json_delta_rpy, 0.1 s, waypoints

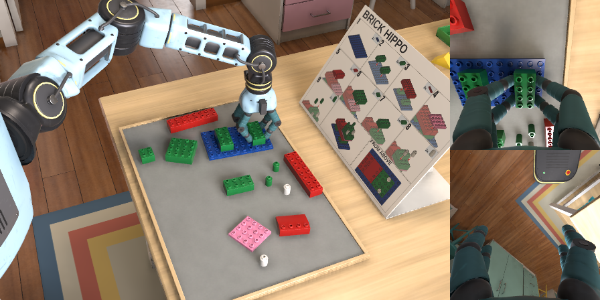R 411 -326 346, 0 0 -100, 0 100 0, 112, tips 19 -66 131, 19 66 131, -19 66 131, -19 -66 131. L 338 634 35, 0 -1 -100, 84 55 -1, 24, tips 19 20 130, 19 -21 130, -19 -20 131, -19 20 130. Base. Camera 584 -304 913, -23 68 -70, 94 33 0

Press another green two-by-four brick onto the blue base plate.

{"right": {"position": {"x": 1.0, "y": 2.2, "z": 0.9}, "rotation": {"roll": -0.2, "pitch": 0.2, "yaw": 0.0}}, "left": {"position": {"x": 0.3, "y": -0.6, "z": -1.3}, "rotation": {"roll": 0.3, "pitch": 0.5, "yaw": 0.5}, "grip": 0.10, "thumb": {"thumb_x": 0.0, "thumb_y": -27.4, "thumb_z": -13.0}, "index": {"index_x": 0.0, "index_y": 41.9, "index_z": -27.6}, "middle": {"middle_x": 0.0, "middle_y": 41.6, "middle_z": -28.2}, "ring": {"ring_x": 0.0, "ring_y": -41.4, "ring_z": -27.2}}, "base": {"forward": 1.0, "left": 0.3, "turn_left": 0.0}}
